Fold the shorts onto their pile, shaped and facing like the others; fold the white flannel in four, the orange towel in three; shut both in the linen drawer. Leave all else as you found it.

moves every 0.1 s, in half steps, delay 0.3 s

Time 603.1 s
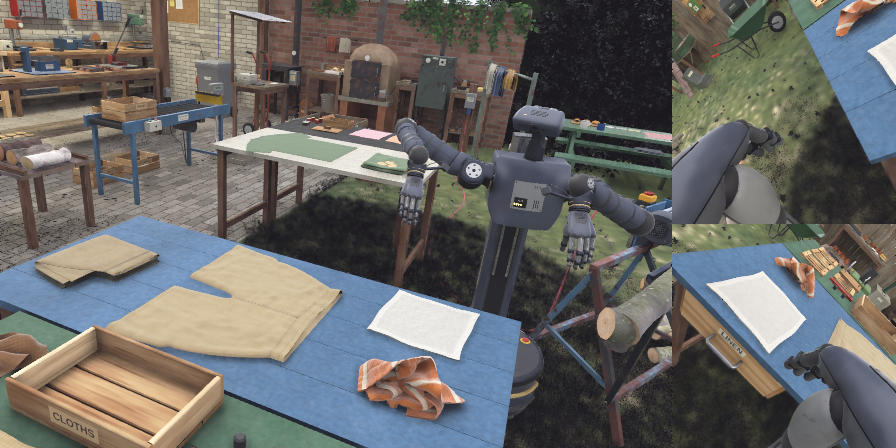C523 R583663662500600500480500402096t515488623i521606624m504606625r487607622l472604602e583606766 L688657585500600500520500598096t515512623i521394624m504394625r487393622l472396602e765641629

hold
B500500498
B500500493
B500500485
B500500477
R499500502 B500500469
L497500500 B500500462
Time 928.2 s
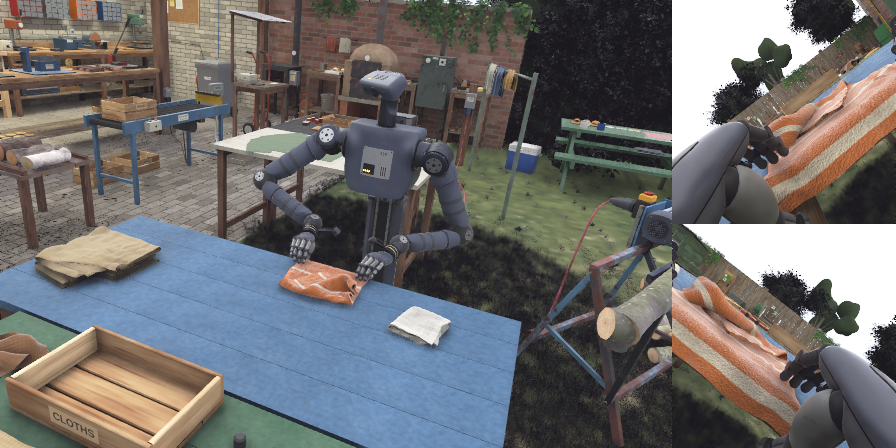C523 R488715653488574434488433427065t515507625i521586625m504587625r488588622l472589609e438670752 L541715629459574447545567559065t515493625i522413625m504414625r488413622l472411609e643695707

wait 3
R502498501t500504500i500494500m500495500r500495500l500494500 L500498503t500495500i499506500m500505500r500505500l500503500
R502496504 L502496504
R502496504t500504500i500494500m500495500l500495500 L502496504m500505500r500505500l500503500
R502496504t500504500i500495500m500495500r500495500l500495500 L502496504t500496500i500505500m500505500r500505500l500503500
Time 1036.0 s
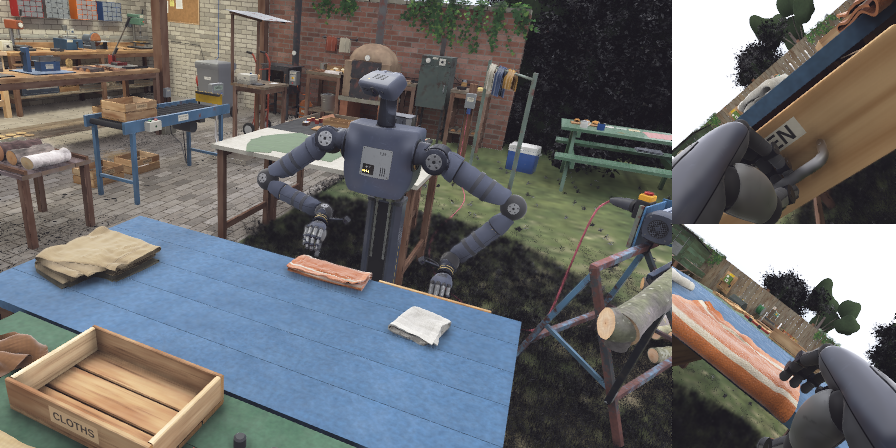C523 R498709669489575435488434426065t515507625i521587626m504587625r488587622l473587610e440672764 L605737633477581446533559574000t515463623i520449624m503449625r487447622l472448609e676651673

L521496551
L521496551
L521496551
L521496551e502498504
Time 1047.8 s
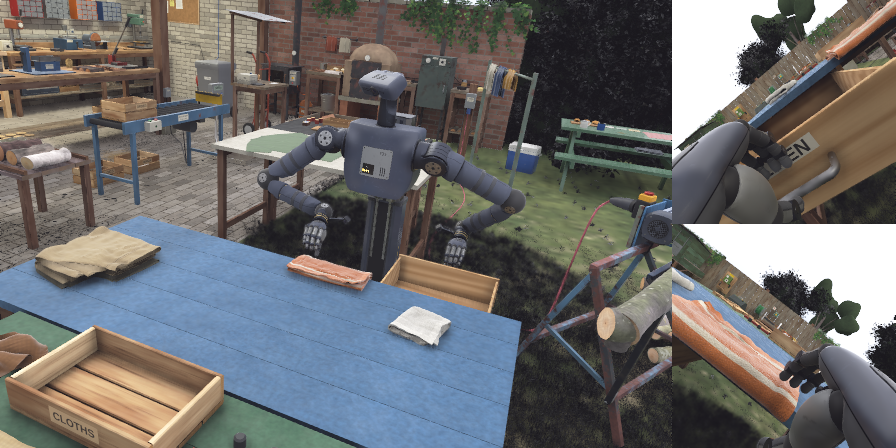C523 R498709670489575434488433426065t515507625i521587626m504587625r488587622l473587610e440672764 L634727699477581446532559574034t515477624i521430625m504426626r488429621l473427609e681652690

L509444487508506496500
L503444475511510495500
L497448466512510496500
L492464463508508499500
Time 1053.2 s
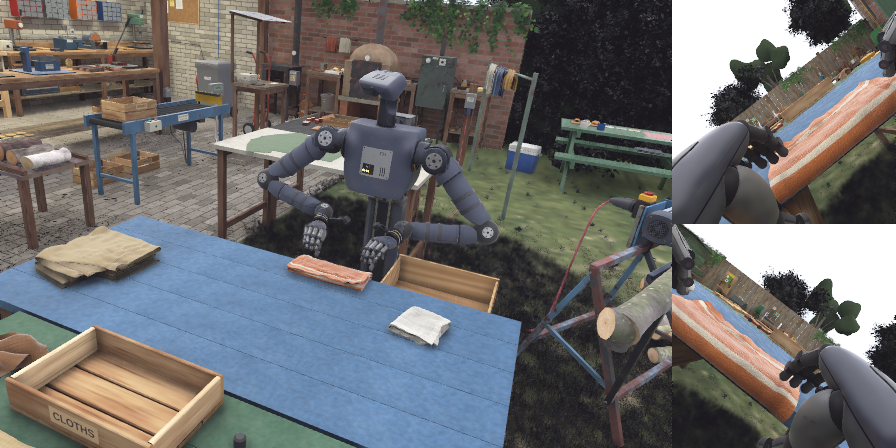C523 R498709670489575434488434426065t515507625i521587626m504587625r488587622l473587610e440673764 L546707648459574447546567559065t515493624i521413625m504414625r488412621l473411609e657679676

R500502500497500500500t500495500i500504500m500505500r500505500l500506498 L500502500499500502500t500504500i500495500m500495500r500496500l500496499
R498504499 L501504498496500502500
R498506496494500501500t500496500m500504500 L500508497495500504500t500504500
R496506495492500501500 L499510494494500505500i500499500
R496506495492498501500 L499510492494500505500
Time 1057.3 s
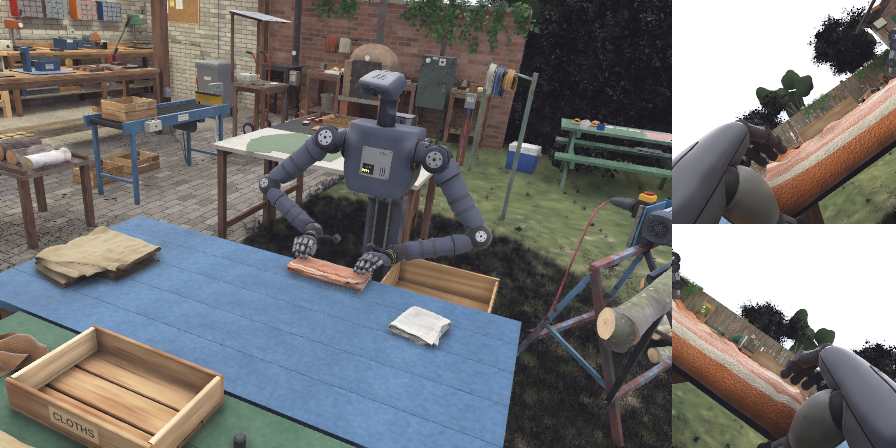C523 R489712651487557419491418443074t515502625i521591626m504591625r487592622l473592608e443677757 L539712630450557435535582546074t515498624i521409625m504409625r488409621l473407608e649683672

R500496500t500503500i500497500m500495500r500496500l500495501 Lt500494500i500505500m500505500r500506500l500503501
R500494503500502500500t500503500m500495500l500495501e496496495 L502498501498500499500i500505500l500504501
R500494503t500504500i500497500m500495500r500496500 L502496501t500495500i500505500m500505500r500505500l500506501
R502494504i500497500m500495500r500496500l499501499 L503494502t500495500i500505500m500505500r500505500l500505500
R499494504t500503500i500497500m500495500r500496500l499503498 L503494502t500495500i500505500m500505500r500505500l500505500
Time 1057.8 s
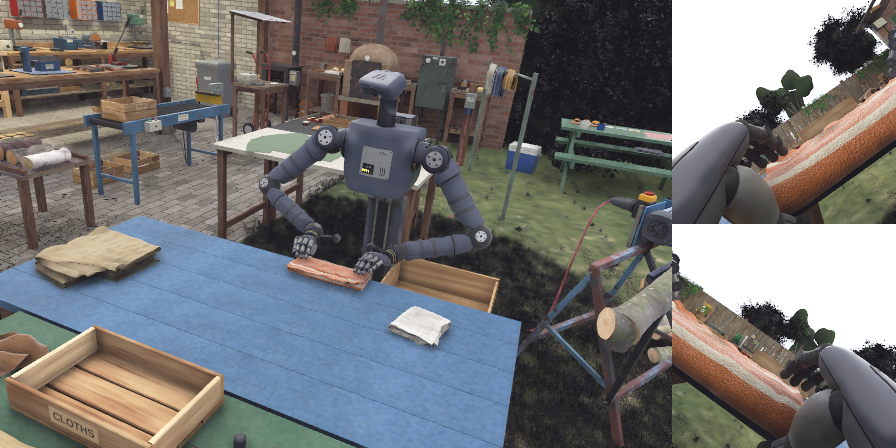C523 R490712651487557419491418443071t515503625i521590626m504589625r488590622l473588609e443677757 L538712630450557435535582546069t515495624i521412625m504411625r488412621l473409608e649683672

R499494504t500503500i500497500m500495500r500495500l499503498 L502494504t500495500i500505500m500505500r500505500l500504500
R499496504t500504500i500497500m500495500r500495500l499503498 L502496504t500496500i500505500m500505500r500505500l499505500
R500496503t500504500i500497500m500495500r500495500l499507498 L503496502t500496500i500505500m500505500r500505500l499505500
R502496504t500504500i500496500m500495500r500495500l499508498 L502496501t500496500i500505500m500505500r500505500l500505500
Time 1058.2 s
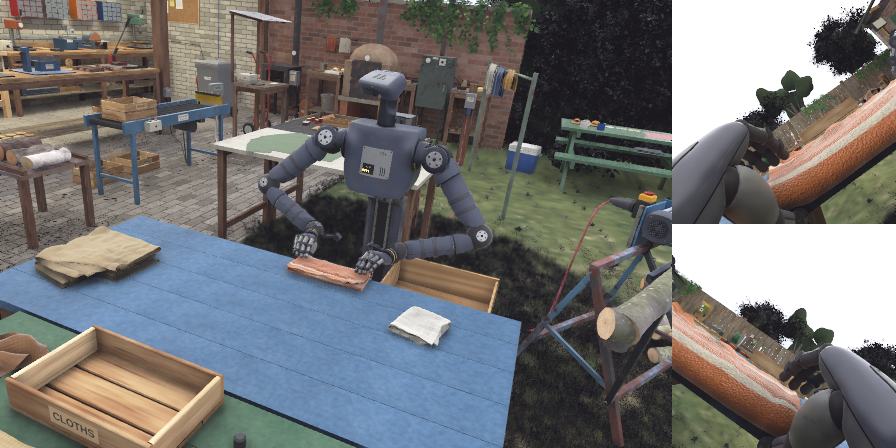C523 R490711652486557419490418443061t515507625i521585626m504582625r488584622l473583611e443676756 L539711631450557435535582545055t515488624i521418625m504418625r488419621l473416609e650682672

R502494504t500504500i500496500m500495500r500495500 L500494503t500496500i500505500m500505500r500505500l500505500
R499494504t500504500i500496500m500495500r500494500 L502494504t500496500i500505500m500505500r500504500l500505500
R499494504t500504500i500495500m500495500r500494500 L503494502t500496500i500505500m500505500r500505500l500505500
R502496504t500504500i500495500m500495500r500494500 L503496502t500496500i500505500m500505500r500504500l500505500
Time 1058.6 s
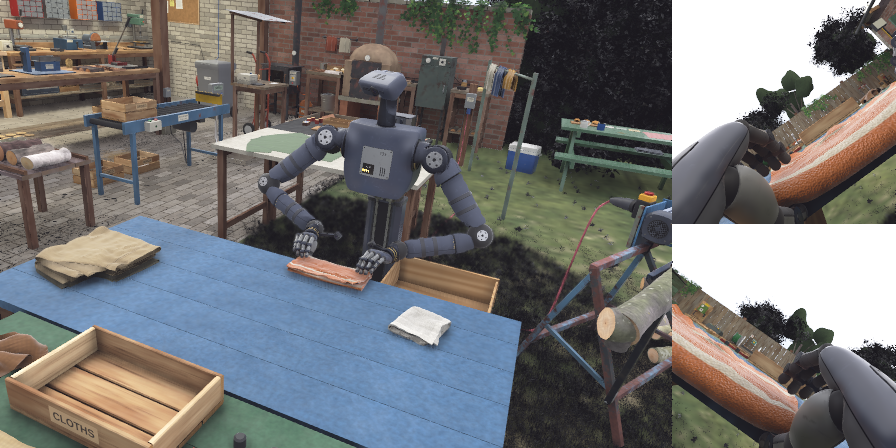C523 R490710653486557419490418443052t515512625i521581626m504576625r488578622l473587610e442676757 L539710631450557435535582545045t515484624i521424625m504424625r488425621l473422609e650682672

R502496504t500504500i500494500m500495500r500494500 L502496504t500496500i500505500m500505500r499504500l500505500
R500496503t500504500i500494500m500495500r500494500 L502494504t500496500i500505500m500505500r499504500l500505500
R500494503t500505500i500493500m500495500r500494500 Lt500496500i500505500m500505500r500504500l500505500
R500494503t500505500i500493500m500495500r500494500 L502494501t500496500i500505500m500505500r500504500l500505500
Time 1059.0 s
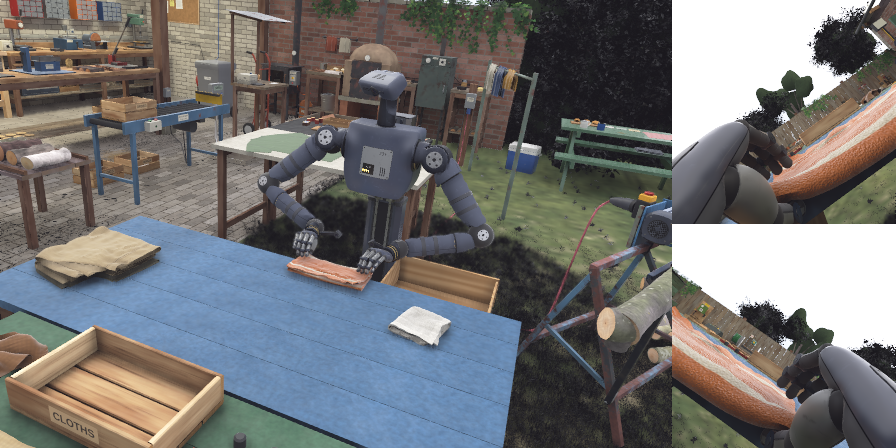C523 R490709654486557419490418443041t515516625i521576626m504570625r488571622l472590609e442675758 L540709632450557435535582545034t515479624i521431625m504430625r488430621l473429609e651682672

R499496504t500505500i500493500m500495500r500494500 L503494502t500495500i500505500m500505500r500504500l500505500
R499496502t500505500i500493500m500495500r500494500 L502494501t500495500i500505500m500505500r500504500l500505500
R500494500t500505500i500493500m500495500r500494499 L500496500t500495500i500505500m500505500r500504500l500505500
R498494499t500505500i500493500m500495500r500494499 L498494499t499495500i500505500m500505500r500504500l500505500
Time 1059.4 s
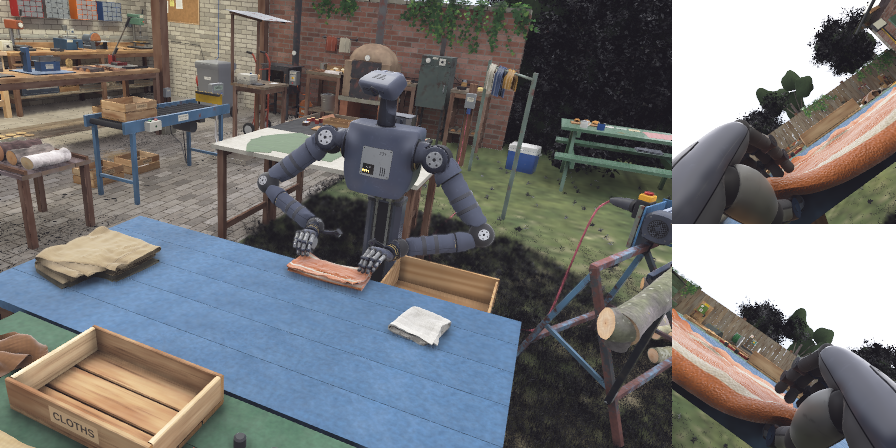C523 R490708654486557419490418443031t515521625i521569626m504565625r488565622l472590609e441675758 L540708632450557435535582545025t515475624i521436625m504436625r487434621l473434609e652681673

R498496499t500506500i500493500m500495500r500494500 L500496497t499495500i500505500m500505500r500504500l500505500
R498498499t500506500i500493500m500495500 Lt500495500i500506500m500505500r500505500l500505500
R498502499t500505500i500493500m500495500r500495500 L501502498t500494500i500506500m500505500r500505500l500505500
R500504500t500506500i500492499m500494500r500494500 L503504500t500494499i500507499m500506499r500505500l500505500
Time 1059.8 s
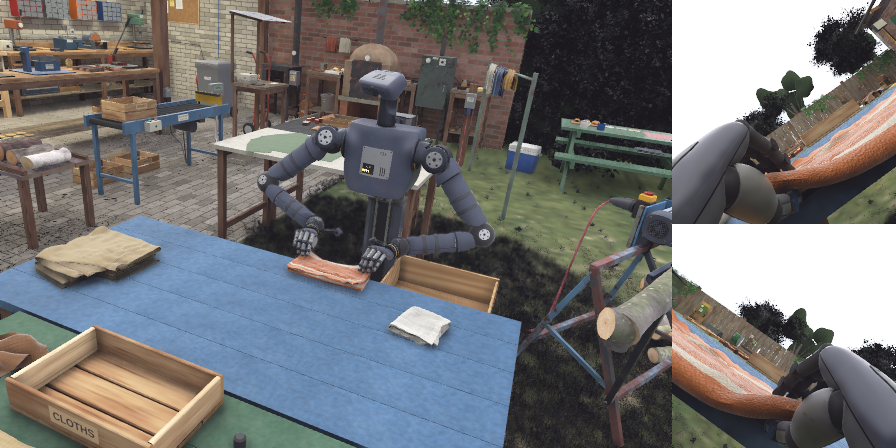C523 R490707654486557419490418443016t515527625i521559626m504558626r488556621l472590609e441674759 L540707632450557435535582545012t515469625i521442626m504442626r487440621l473441609e652681673

R502504501t500507499i500492498m500494499 L502506501t500492499i500508498m500506499r500505500l500505500
R500504503t500509499m500493499r500496500 Lt500496499i500508498m500507499r500505500l500505500
Rt500512497i499492498m500496498 Lt500495499i500504499m500502499r500506500
Rt502528489i498484493m501492495l500499500 Lt501480494i499512496m500506497r500505500
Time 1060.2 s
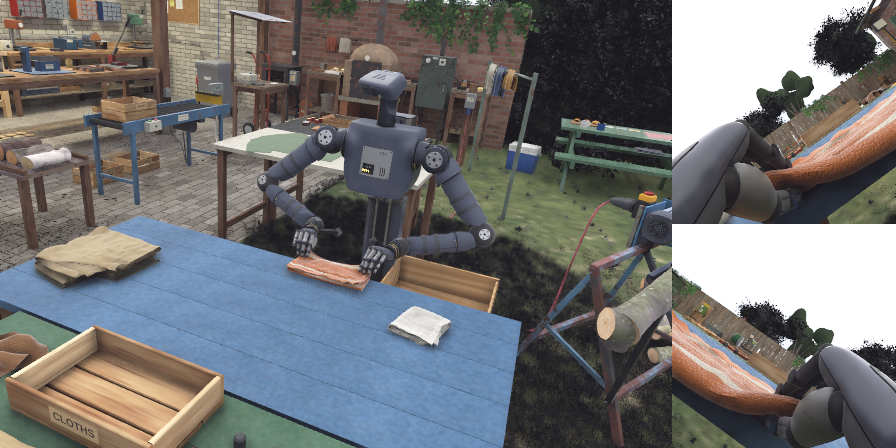C523 R489707654486557419490418443008t515530625i521553627m504554626r488551622l472590609e441674758 L541707632450557435535582545007t515468625i521446627m504446626r487445621l473446609e652681672

Rt505543479i497476488m501487492l500498501 Lt503468488i498517493m500508495
Rt506546475i497473486m501485491 Lt502473490i498514494m500507496
Rl500497501 Li498514494m501508496
Rm503485492l500499500 Lt502474490i497515494
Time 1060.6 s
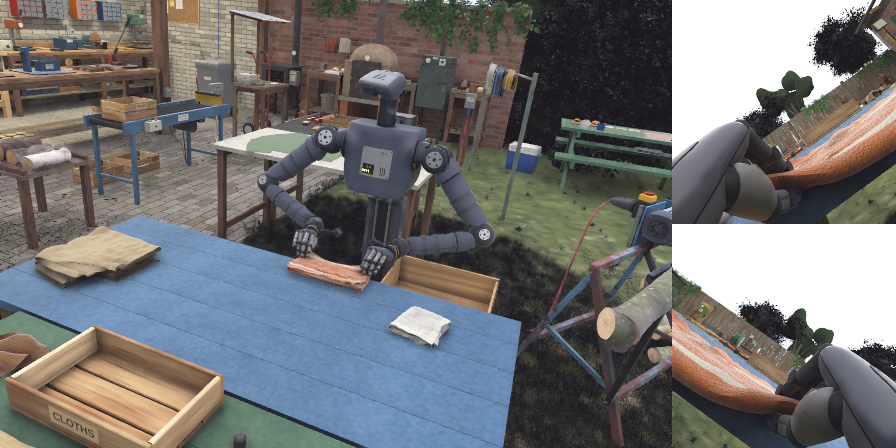C523 R490707655486557419490418443005t515532625i520551626m504553627r488548622l472589609e441674759 L541708632450557435535582545004t515467626i522448626m504448626r487452622l473451609e652681673

Lt503473490i498516493
Lt502473489i497517493m501509496
Rl501499500 Lt503472489
Lt502471488
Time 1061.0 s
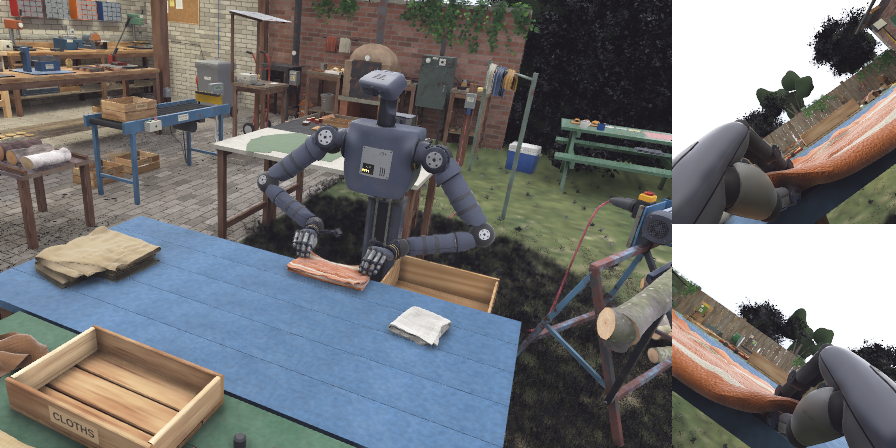C523 R489707655486557419490418443004t515533625i522551626m503553627r488547622l472587610e441674759 L541708632450557435535582545003t515465625i522447626m504448626r487452622l473451609e652681673

Lt502470488m500510495
R501498498l500499500 L500498500t502469487i493516493
R500492497 L498492499t502468487
R496486495 L498486496t503467486i493517493m501511495
R495482494l500499500 L497482493t503466485i494518492m501511494
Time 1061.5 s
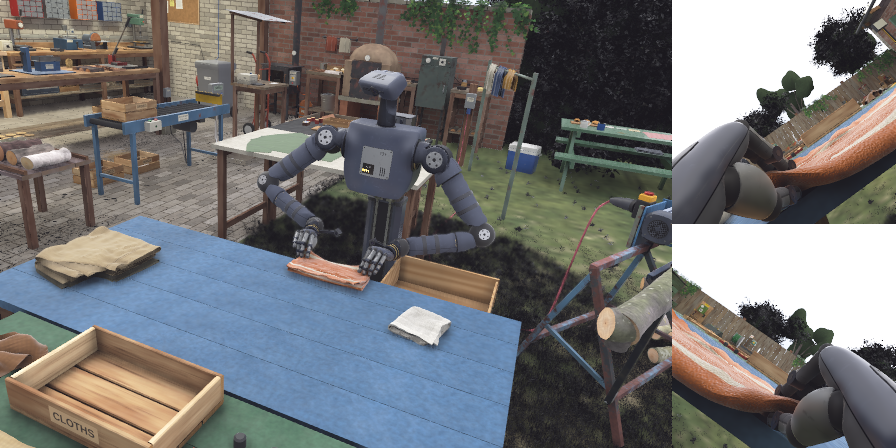C523 R490707655486557419490418443004t515533625i522551626m502552626r488547622l473586610e441674759 L541708632450557435535582545002t516465625i526450626m504448627r487452622l473451609e652681673

R496478492t506545475 L499478492
R497476491 L497474491t504465484i495519491
R497474491l500499500 L497472491t505464483m501511494
R495472489 L495472489i497521490
